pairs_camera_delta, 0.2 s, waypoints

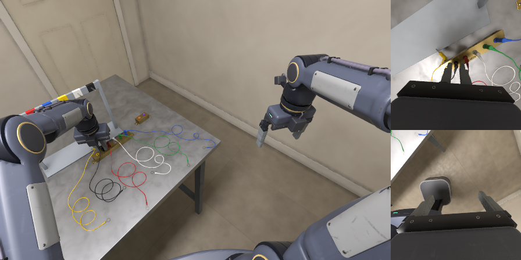R 243 25 614, 0 67 74, 97 -19 18, 110. L -376 70 841, -3 59 80, 98 -16 15, 18. Camera 1540, 0 -67 -74

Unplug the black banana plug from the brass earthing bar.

R: position x=+0 y=+0 z=+0 rotation rx=+0.1 ry=+0.0 rz=+0.0 | L: position x=+0 y=+0 z=+0 rotation rx=+0.1 ry=+0.0 rz=+0.0 grip=-18
